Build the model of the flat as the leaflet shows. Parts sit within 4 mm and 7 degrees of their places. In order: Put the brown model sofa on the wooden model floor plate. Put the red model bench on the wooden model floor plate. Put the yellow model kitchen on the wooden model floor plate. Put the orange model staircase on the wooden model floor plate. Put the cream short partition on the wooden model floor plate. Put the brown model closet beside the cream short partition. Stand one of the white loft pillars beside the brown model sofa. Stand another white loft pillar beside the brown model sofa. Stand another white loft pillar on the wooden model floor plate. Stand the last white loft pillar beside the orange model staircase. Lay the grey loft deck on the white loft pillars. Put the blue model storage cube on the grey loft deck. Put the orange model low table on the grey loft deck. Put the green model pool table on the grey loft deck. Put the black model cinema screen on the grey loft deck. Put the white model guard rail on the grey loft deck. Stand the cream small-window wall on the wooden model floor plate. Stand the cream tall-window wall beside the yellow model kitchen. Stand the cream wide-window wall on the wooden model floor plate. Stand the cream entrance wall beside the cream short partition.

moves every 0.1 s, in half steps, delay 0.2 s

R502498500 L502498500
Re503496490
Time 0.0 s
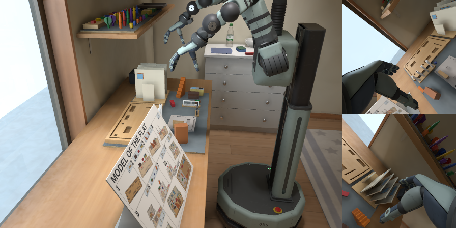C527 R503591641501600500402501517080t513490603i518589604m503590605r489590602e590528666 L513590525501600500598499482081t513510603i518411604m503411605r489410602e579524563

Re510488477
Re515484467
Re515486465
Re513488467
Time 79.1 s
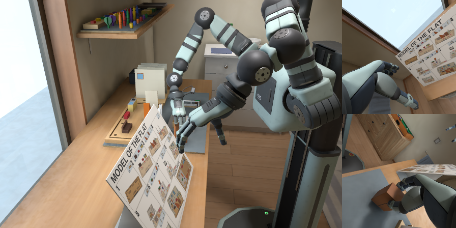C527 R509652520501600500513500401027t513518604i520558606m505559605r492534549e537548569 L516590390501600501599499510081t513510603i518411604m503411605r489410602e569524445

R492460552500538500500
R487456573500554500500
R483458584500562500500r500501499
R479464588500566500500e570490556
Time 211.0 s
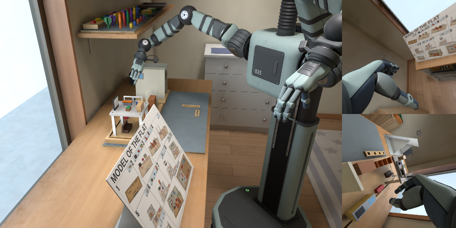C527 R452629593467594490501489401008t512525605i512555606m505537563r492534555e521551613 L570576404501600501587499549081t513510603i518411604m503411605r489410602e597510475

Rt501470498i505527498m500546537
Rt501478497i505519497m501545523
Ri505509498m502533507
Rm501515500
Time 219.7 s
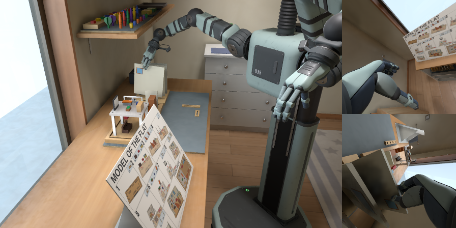C527 R461623638455589508485501401001t513531604i520545606m505545605r491536547e531555626 L570576404501600501587499549081t513510603i518411604m503411605r489410602e597510475

hold
hold
R510470484t501513495m500495497
R515444468500502500500
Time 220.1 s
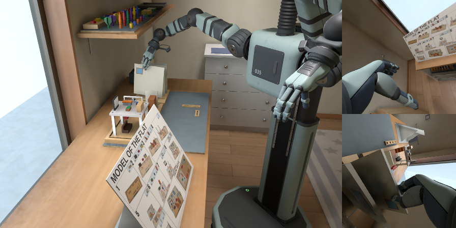C527 R461624638455589508485501401001t513531604i520545606m505545605r491536547e531555626 L570576404501600501587499549081t513510603i518411604m503411605r489410602e597510475

R521426447500504500500t501512496i499492497
R525422431500506500500
R525422419500508500500i499493497
R524430417499510498500
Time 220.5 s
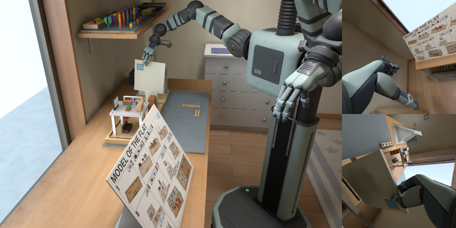C527 R464612629456589509483501401001t512532604i520545606m505546605r491536547e530537613 L570576404501600501587499549081t513510603i518411604m503411605r489410602e597510475

R521438414499512498500e519424408
R519446408499516498500
R514452399499520498500
R509458396499524498500
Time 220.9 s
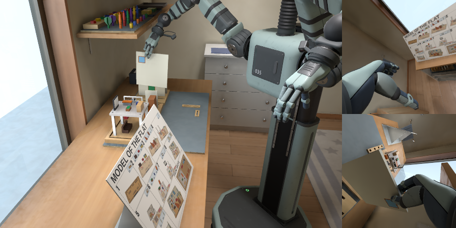C527 R469598611457589513474501403001t512531604i521545606m505546605r491536547e533520592 L570576404501600501587499549081t513510603i518411604m503411605r489410602e597510475

R502462392499530498500
R494466393499536498500
R480470395500544500500
R464470400500552500500
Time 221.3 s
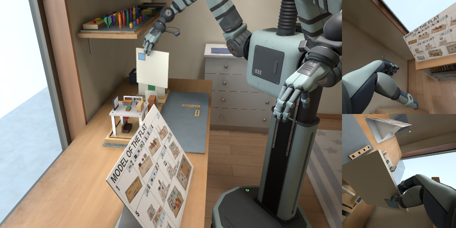C527 R470590588462590521455502411001t512531604i521545606m505546605r491536547e541512566 L570576404501600501587499549081t513510603i518411604m503411605r489410602e597510475

R447466412499558498500
R432466423499562498500
R418466433498568501500
R411470444498570501500
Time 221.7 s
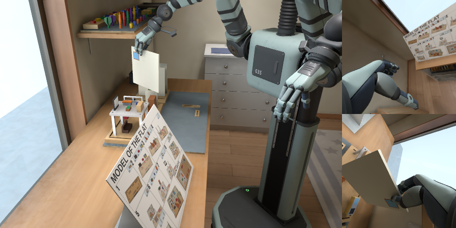C527 R460584568474590535424503435001t512531604i521545606m505546605r491536547e546517540 L570576403501600501587499549081t513510603i518411604m503411605r489410602e597510475

R406478454498570501500
R406488462498568501500
R419504469499558503500
R436522476499548503500t503512496m500495498
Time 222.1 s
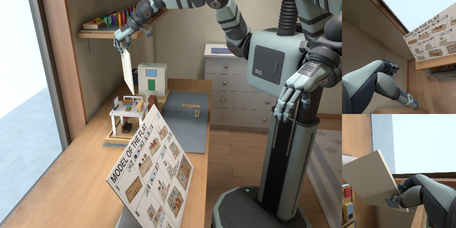C527 R441579556495590543402504481001t512531604i521545606m505546605r491536547e536527535 L570576403500600501587499549081t513510603i518411604m503411605r489410602e597510475

R461552483499532503500
R484580488501516502500
R502598493500506500500
R509602495500500500500
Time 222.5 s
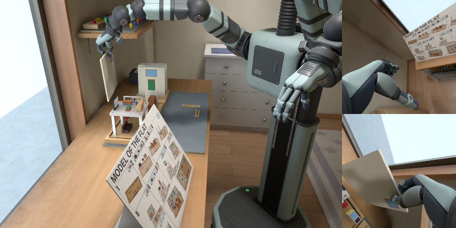C527 R429588551508591541401503512001t513531604i521545606m506546605r491536547e524540536 L570576404501600501587499549081t513510603i518411604m503411605r489410602e597510475

R510600499501496502500
R508596500
R507580502498498501500
R504560501
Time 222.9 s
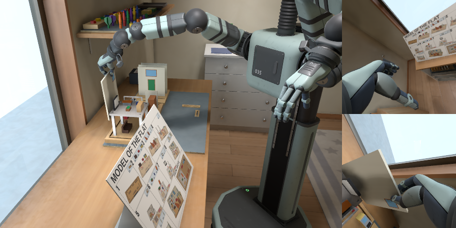C527 R431610550508590542401503512001t513531604i521545606m506546605r491536547e523548531 L570576403500600501587499549081t513510603i518411604m503411605r489410602e597510475

R504530501
R504510501
hold
hold
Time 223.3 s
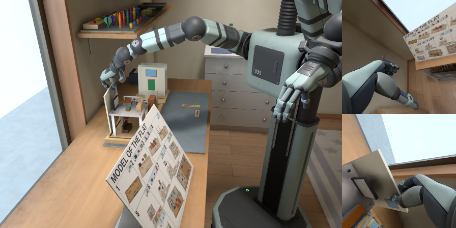C527 R431621550508591541401503512001t513531604i521545606m506546605r491536547e522552530 L570576404501600501587499549081t513510603i518411604m503411605r489410602e597510475

hold
hold
hold
hold
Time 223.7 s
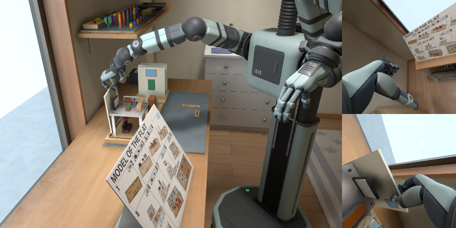C527 R431621550507591541401503512001t513531604i521545606m506546605r491536547e522552530 L570576404501600501587499549081t513510603i518411604m503411605r489410602e597510475

R501498504
hold
hold
hold
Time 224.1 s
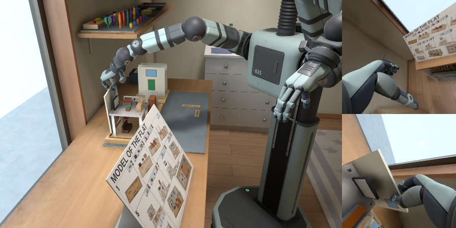C527 R431621551508591541401503512001t513531604i521545606m506546605r491536547e521552530 L570576403501600501587499549081t513510603i518411604m503411605r489410602e597510475

R503498503500504500500
R505500503501508502500
R504502501501508502500
R504504501501508502500
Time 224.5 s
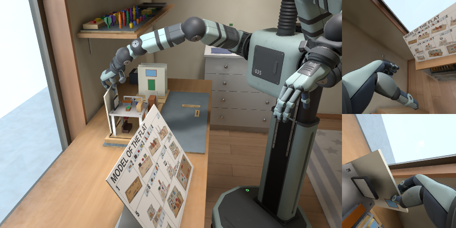C527 R431621551508591541401503514001t513531604i521545606m506546605r491536547e521552530 L570576404501600501587499549081t513510603i518411604m503411605r489410602e597510475

hold
hold
hold
R504500501
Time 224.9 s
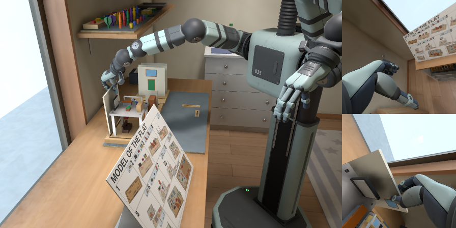C527 R432622551509591541402502518001t513531604i521545606m506546605r491536547e521553530 L570576403501600501587499549081t513510603i518411604m503411605r489410602e597510475

R504504501
R503506501
R503506501
hold
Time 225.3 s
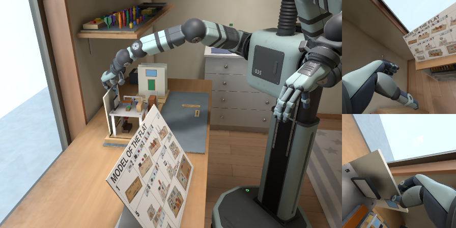C527 R432623551509591541402502518001t513531604i521545606m506546605r491536547e521554530 L570576404501600501587499549081t513510603i518411604m503411605r489410602e597510475

hold
hold
hold
R501498502
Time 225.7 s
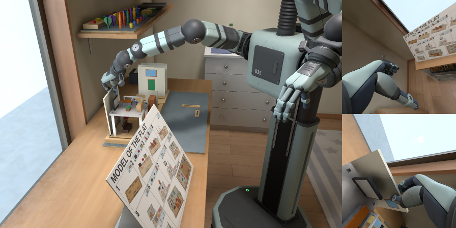C527 R432624551509591541402502518001t513531604i521545606m506546605r491536547e521554529 L570576404501600501587499549081t513510603i518411604m503411605r489410602e597510475

R501500502
R501504502
R503506501
R503504501
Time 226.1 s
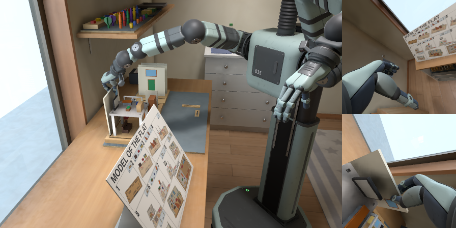C527 R431624551509591541402502518001t513531604i521545606m506546605r491536547e521554530 L570576404501600501587499549081t513510603i518411604m503411605r489410602e597510475

R503502501
hold
hold
hold
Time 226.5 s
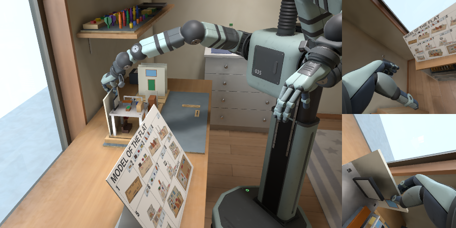C527 R431626551509591541402502518001t513531604i521545606m506546605r491536547e521555530 L570576404501600501587499549081t513510603i518411604m503411605r489410602e597510475

R504500499498500501500
R503500497496500501500
R501500496494500502500
R501500497494500500500
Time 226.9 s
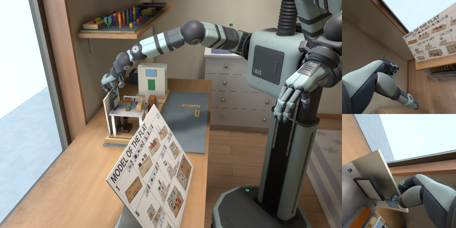C527 R432626551509591540402502518001t513531604i521545606m506546605r491536547e521555530 L570576404501600501587499549081t513510603i518411604m503411605r489410602e597510475

R502502499494500500500
R503504501494500502500
R503504501494500502500
R503504501
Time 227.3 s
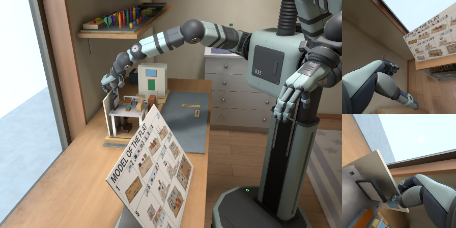C527 R431627550509593536402502518001t513531604i521545606m506546605r491536547e520554531 L570576404501600501587499549081t513510603i518411604m503411605r489410602e597510475

hold
R503500501498502501500
hold
R503498501500500500500
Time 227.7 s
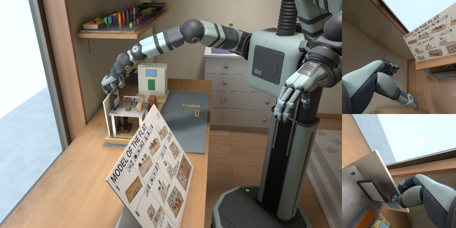C527 R431628550508594534402502519001t513531604i521545606m506546605r491536547e520554531 L570576404501600501587499549081t513510603i518411604m503411605r489410602e597510475

Rt503511496i498494498
R506502505501500502500t503508497i498495498m499496498
R509508508503500503500t502507498i499496499m499497499r501500501
R511510509503500503500t501505499i499497499m499498499r501500502
R509508508t501504499i499498499
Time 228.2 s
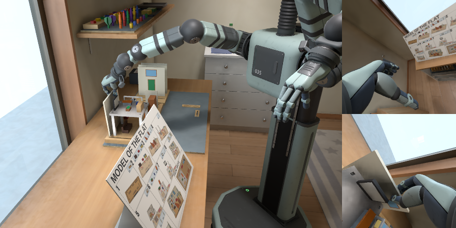C527 R432629551508593535402501519002t513531604i520545606m506546605r491536547e520554530 L570576404501600501587499549081t513510603i518411604m503411605r489410602e597510475

R505502503501500502500t500502500i500499500m500499500r499500500
Rt500500499i500501500m501500500r499500498
Rm501501500
Rt501499500r500500499
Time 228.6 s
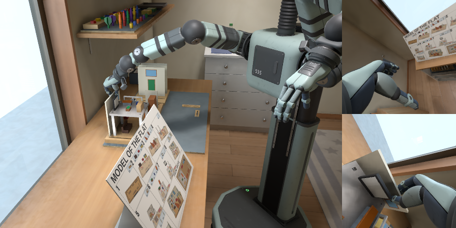C527 R433630552506593536402499519003t513530605i520546606m505546606r491536548e521555529 L570576403500600501587499549081t513510603i518411604m503411605r489410602e597510475

Ri500501500m500502500
R503500501t501497500i500503500m500503500
Rt500496500i500504500m500504500
Rt500497500i500506500m500504500r500499503
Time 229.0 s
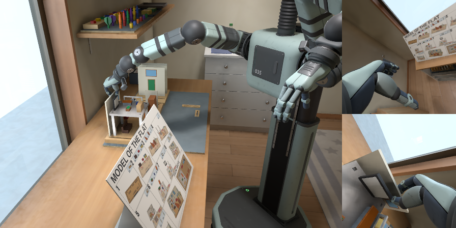C527 R433630552506593536402499519007t514528605i520547606m506549606r491536546e521555529 L570576403501600501587499549081t513510603i518411604m503411605r489410602e597510475

Rt499500500i500504500r501498505
R503496501r501498506
R503486501r500499505
R503474501r500500504
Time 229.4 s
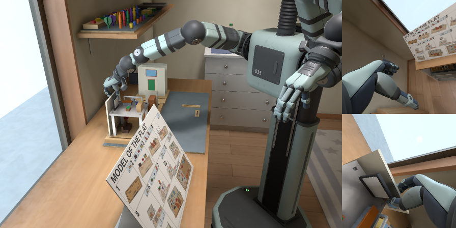C527 R433630552506593536402499519013t513526605i520553606m506552606r492534551e521555529 L570576403501600501587499549081t513510603i518411604m503411605r489410602e597510475

R503460501
R503456501
R503470501r500500501
R503488501
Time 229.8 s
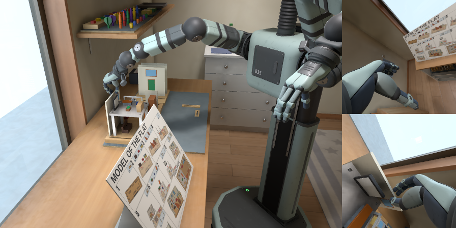C527 R433623552506593536402499519013t513527605i520553606m506552606r492534555e522550530 L570576404501600501587499549081t513510603i518411604m503411605r489410602e597510475

hold
hold
R510506497510496491500t500499500m499501500
R515514495517492482500t500498500i500501500
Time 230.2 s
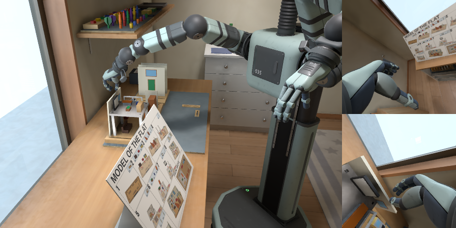C527 R433622552506593536402499519013t513527605i520553606m506552606r492534555e523550530 L570576403501600501587499549081t513510603i518411604m503411605r489410602e597510475

R513528496513494488500
R506536500505498496500
R503532501
R501522502
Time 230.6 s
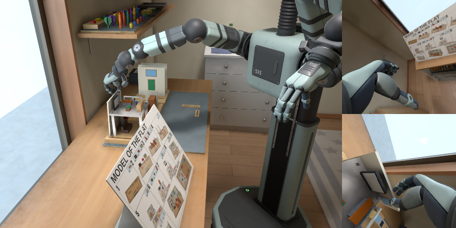C527 R435627551512589545401506515016t513525605i520554606m505553606r492534556e522554528 L570576403501600501587499549081t513510603i518411604m503411605r489410602e597510475

R503510501
hold
hold
Rt500502500i500496500m500498500
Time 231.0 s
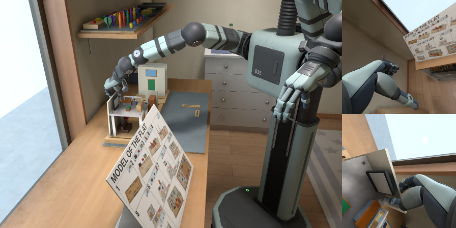C527 R435630551512589545401506515016t513525605i520554606m505553606r492534556e521556528 L570576404501600501587499549081t513510603i518411604m503411605r489410602e597510475

Rt500506500i500493500m500494500
Ri500493500
Rt500505500i500492500m500494500
Rt500505500i500495500m500494500
Ri499498499m500494500
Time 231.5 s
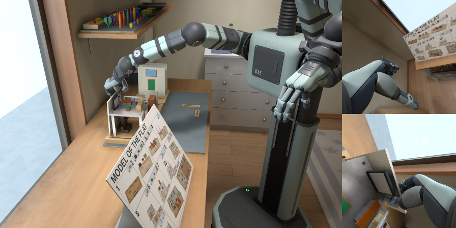C527 R435630551512589544401506515005t513530605i521548606m505548606r492534556e521556528 L570576403501600501587499549081t513510603i518411604m503411605r489410602e597510475

Rt500506498i498494498m500498498
Rt501512495i498493497m500497496r500500498
Rt502516493i498492496m500495495
Rm500495498r500500497
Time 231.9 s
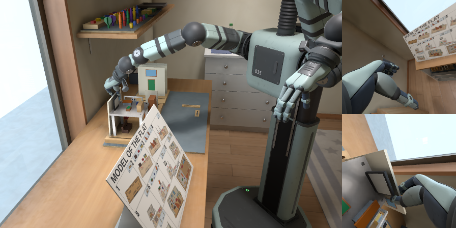C527 R435630551512589544401506515002t513530605i520545606m505545606r492534555e521556528 L570576403501600501587499549081t513510603i518411604m503411605r489410602e597510475

Rm500496499
Rr500500498
Rr500500498
R503498501499498498500t501513495i499494497m499497498r500500498
R497500503499498496500t501510497i499495498m499499499r500500498
R490500503498500494500t500508498i499497499m499500500r500500498
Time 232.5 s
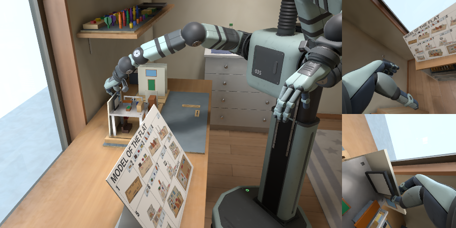C527 R435630551512589544401506515001t513530604i520544606m506544605r492534551e521556528 L570576404501600501587499549081t513510603i518411604m503411605r489410602e597510475

R490500503498500494500t500507498m500501501r500501498
R493502504498500494500t500505498i500499499m500501500r500501499
R497500503t500502500m500500499r500500501
Rt501500500i500501500
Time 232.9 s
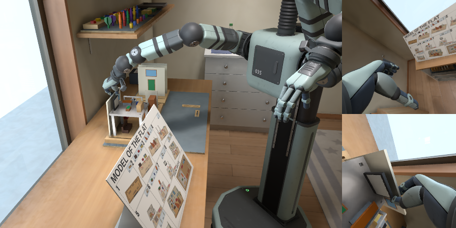C527 R433630551515589544402510515003t512529605i520544606m505545605r492534549e518557532 L570576404500600501587499549081t513510603i518411604m503411605r489410602e597510475

R503500501
Rt500500499i500502501m500501501
Ri500503501m500502501
Rt500498499i500506501m500504500
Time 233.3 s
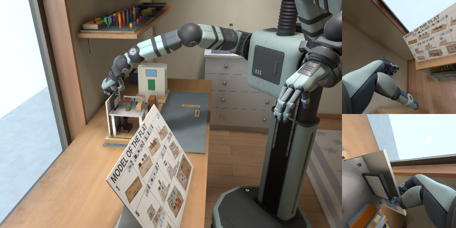C527 R432630552516589543402511515005t513527605i520543606m505545604r492534550e518558532 L570576403501600501587499549081t513510603i518411604m503411605r489410602e597510475

Rt500496500i500508500m500506500r500500502
Rt500497500i500508499r500499504
Rt501500500
R503496501t500502500i500502499r500500503
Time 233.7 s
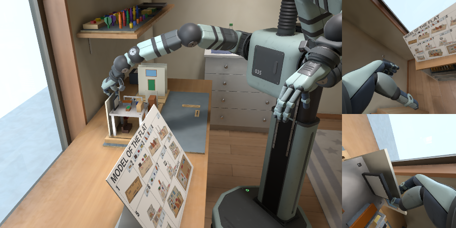C527 R432631552516589543402511515012t512524604i519549607m505550604r492534551e518558532 L570576404501600501587499549081t513510603i518411604m503411605r489410602e597510475

R503486501
R502474499t500502500
R502462499r500500501
R503456501
